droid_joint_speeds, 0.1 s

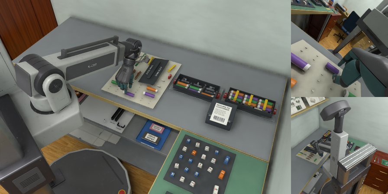R joints -12 73 26 -9 -109 166, 430 40 46, 0 0 -100, -90 -43 0, 14, tips 15 23 122, 15 69 123, 6 36 87, -9 31 78, -18 32 70. Torso joints 692. Base. Camera -63 -805 1030, 40 55 -73, 80 -60 -2

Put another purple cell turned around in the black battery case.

[0.03, -0.11, 0.009, -0.01, 0.12, -0.01, 0.93, 0.000, 0.017, -0.005, 0.001, -0.019, -0.006, 0.000, 0.000, 0.000, 0.000, 0.000, 0.000, 0.000, 0.000, 0.000, 0.000, 0.000, 0.000, 0.00]
